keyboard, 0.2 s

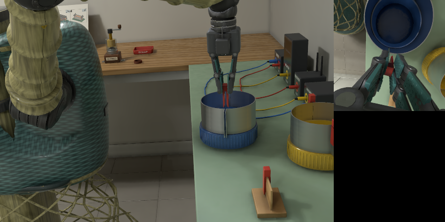R 128 342 1050, 1 100 1, 98 0 -21, 13. Camera 537, -3 36 93, 100 8 0

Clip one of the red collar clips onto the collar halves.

> a3 f8 s3 x13
